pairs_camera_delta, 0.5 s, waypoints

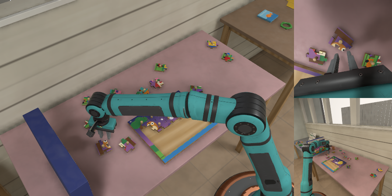R -192 173 1239, 0 65 76, -98 -17 14, 25. Camera 1099, 0 -66 -76

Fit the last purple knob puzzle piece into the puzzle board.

position x=-10 y=+45 z=-4 rotation rx=-0.2 ry=-0.2 rz=+0.1
